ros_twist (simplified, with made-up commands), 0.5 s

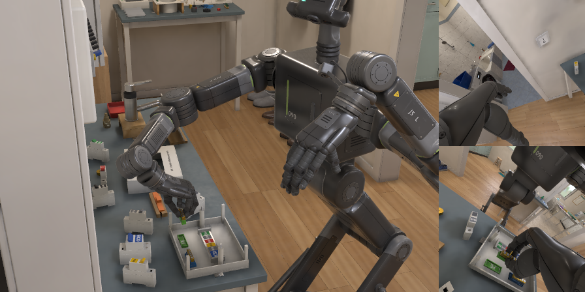R 445 -32 104, -10 1 -100, -96 26 10, 3, tips 15 37 123, 23 55 125, 5 56 124, -10 43 56, -22 41 51. L 410 446 446, 0 0 -100, -100 0 0, 96, tips 15 12 123, 21 -106 124, 4 -106 125, -13 -107 122, -28 -104 102. Base. Camera 1054 1177 991, -46 -77 -45, -86 51 1

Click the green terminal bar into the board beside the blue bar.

right_twist: {linear: {x: 0.000, y: 0.000, z: -0.099}, angular: {x: 0.01, y: 0.01, z: 0.00}}
right_gripper: {position: 0.000}
right_thumb: {thumb_x: 0.000, thumb_y: 0.000, thumb_z: 0.000}
right_index: {index_x: 0.000, index_y: 0.000, index_z: 0.000}
right_middle: {middle_x: 0.000, middle_y: 0.000, middle_z: 0.000}
right_ring: {ring_x: 0.000, ring_y: 0.000, ring_z: 0.000}
right_little: {little_x: 0.000, little_y: 0.000, little_z: 0.000}
left_twist: {linear: {x: 0.000, y: -0.001, z: 0.000}, angular: {x: 0.00, y: 0.00, z: 0.00}}
left_gripper: {position: 0.096}
left_thumb: {thumb_x: 0.000, thumb_y: 0.000, thumb_z: 0.000}
left_index: {index_x: 0.000, index_y: 0.000, index_z: 0.000}
left_middle: {middle_x: 0.000, middle_y: 0.000, middle_z: 0.000}
left_ring: {ring_x: 0.000, ring_y: 0.000, ring_z: 0.000}
left_little: {little_x: 0.000, little_y: 0.000, little_z: 0.000}
cmd_vel: {linear: {x: 0.000, y: 0.000}, angular: {z: 0.000}}
